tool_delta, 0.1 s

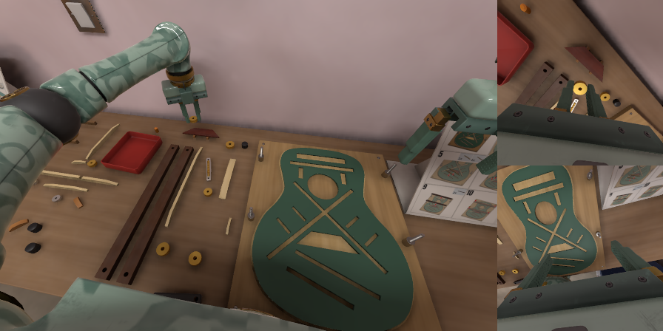R 318 240 198, 0 100 0, 98 0 -17, 110. L -176 391 500, 0 100 1, 94 0 34, 24. Base. Head 10 52. Camera 1360, 0 79 62, 100 0 0

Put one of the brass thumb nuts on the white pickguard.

R500500500500500500500 L507440501501499467477 B500500500 E500500
